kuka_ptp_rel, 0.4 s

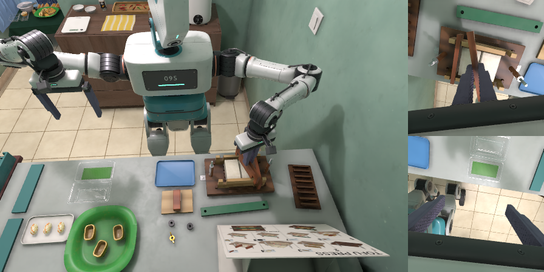R joints 158 70 -114 119 130 -114 53, 280 -320 1111, 0 0 -100, 0 -100 0, 128. L joints 107 56 -92 107 102 -99 72, 431 270 972, 0 1 -100, 34 -94 -1, 11. Torso joints 300. Base. Camera 849 53 1712, -59 7 -80, 9 100 2

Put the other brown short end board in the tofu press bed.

R: PTP_REL {A1 -0.02, A2 -0.06, A3 0.00, A4 -0.02, A5 0.01, A6 0.03, A7 0.01}
L: PTP_REL {A1 -1.95, A2 -7.81, A3 2.35, A4 3.67, A5 1.28, A6 1.67, A7 -3.76}
L: GRIP(0.0)
